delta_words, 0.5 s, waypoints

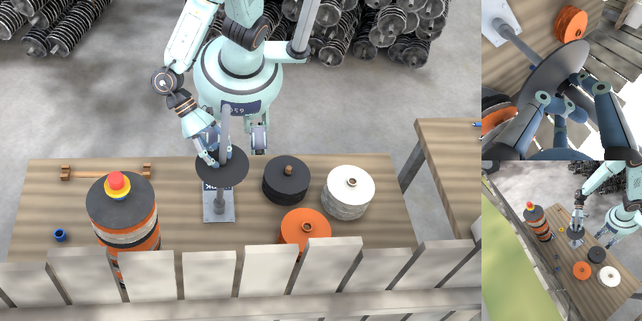R 13 1070 796, 57 61 -55, 43 -79 -43, 33, tips 0 28 102, 22 9 150, -21 7 149. Base. Camera 1335, 6 80 59, 100 -7 0

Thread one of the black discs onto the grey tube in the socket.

R left 1 down 123 tipaway 0 close 15t500500499i489498497m510499497
